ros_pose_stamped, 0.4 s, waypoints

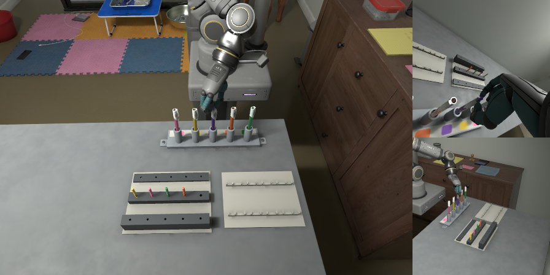R 383 -22 136, 8 -6 -100, 77 -64 10, 7, tips 14 25 90, 15 53 92, 5 37 60. Base. Camera 839 -30 602, -62 -1 -79, 0 100 -2
pose: {position: {x: 0.3828, y: -0.0215, z: 0.1365}, orientation: {x: 0.904, y: 0.424, z: 0.021, w: 0.044}}
gripper: {position: 0.0069}
thumb: {thumb_x: 0.0143, thumb_y: 0.0253, thumb_z: 0.0903}
index: {index_x: 0.0149, index_y: 0.0528, index_z: 0.0916}
middle: {middle_x: 0.0052, middle_y: 0.0369, middle_z: 0.0604}
base: {forward: 0.0000, left: 0.0000, turn_left: 0.000}

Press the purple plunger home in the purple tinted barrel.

pose: {position: {x: 0.3848, y: -0.0215, z: 0.1445}, orientation: {x: 0.904, y: 0.424, z: 0.024, w: 0.046}}
gripper: {position: 0.0068}
thumb: {thumb_x: 0.0144, thumb_y: 0.0256, thumb_z: 0.0902}
index: {index_x: 0.0147, index_y: 0.0523, index_z: 0.0914}
middle: {middle_x: 0.0052, middle_y: 0.0370, middle_z: 0.0613}
base: {forward: 0.0001, left: 0.0000, turn_left: 0.000}
